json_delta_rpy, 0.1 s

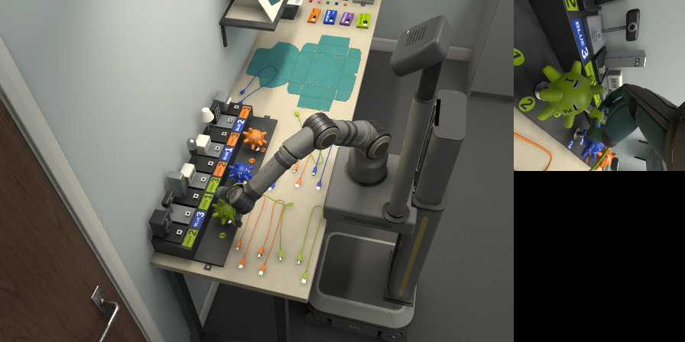R 488 227 107, -7 -61 -79, 99 -16 4, 6, tips 15 25 90, 15 50 91, 5 37 53. Base. Camera 19 1190 1491, 23 -60 -77, -96 -28 -7

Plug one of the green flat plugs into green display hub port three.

{"arm": {"position": {"x": 0.0, "y": 0.3, "z": -0.3}, "rotation": {"roll": 2.6, "pitch": -0.1, "yaw": -0.3}, "grip": 0.00}}
